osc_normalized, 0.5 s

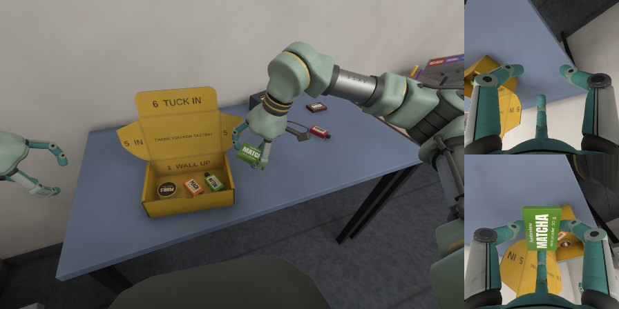R 502 -148 145, 15 23 -96, -48 87 14, 61, tips 0 -38 146, 34 19 146, -33 19 146. L 503 340 151, 25 -19 -95, 5 98 -18, 67, tips 0 41 147, 36 -20 147, -36 -21 147. Base. Camera 107 -16 524, 71 -14 -68, -19 -98 0

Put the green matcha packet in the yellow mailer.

[0.056, 0.646, -0.042, -0.143, -0.015, 0.551, 0.36, 0.000, 0.000, 0.000, 0.000, 0.000, 0.000, -0.004, -0.005, 0.006, -0.001, 0.002, 0.000, 0.000, 0.000, 0.000, 0.06, 0.000, 0.000, 0.000, 0.000, 0.000, 0.000, 0.000, 0.000, 0.000, 0.000, 0.000, 0.000]
